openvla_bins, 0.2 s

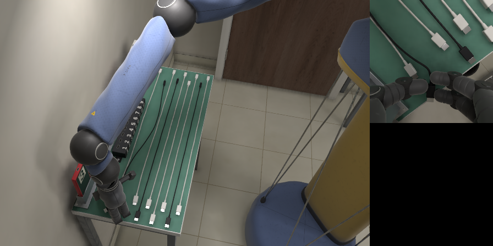R -228 267 1122, -8 55 83, 54 72 -43, 6, tips 0 -17 158, 15 7 160, -15 16 160. Base. Camera 1889, 4 -61 -79

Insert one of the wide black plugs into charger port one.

128 125 125 128 128 128 0 128 128 128 128 128 128 128 128 128 128 128 128
